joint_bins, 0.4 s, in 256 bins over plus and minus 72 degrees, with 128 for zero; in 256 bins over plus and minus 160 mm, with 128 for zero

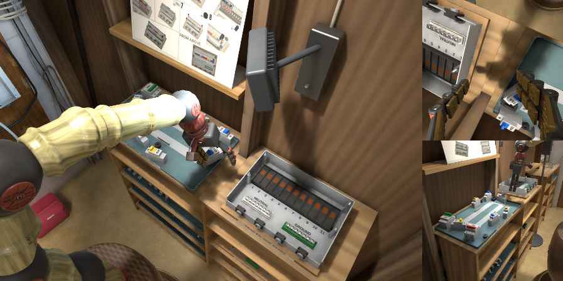R joints 5 -13 27 105 -17 48 -15, 522 -99 121, 22 -23 -95, -31 90 -30, 87. Torso joints 14. Base. Camera 65 -386 919, 51 35 -79, 55 -84 -1

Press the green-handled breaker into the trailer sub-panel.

118 129 127 128 127 126 109 169 128 128 128 128
